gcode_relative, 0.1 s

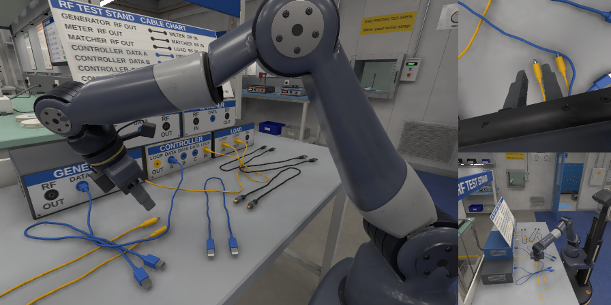R 492 235 64, -3 -43 -90, -100 7 0, 24. Base. Camera 87 426 319, 63 -71 -33, -74 -67 2

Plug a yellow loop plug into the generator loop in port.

G91 G1 X-0.5 Y0.3 Z-1.5
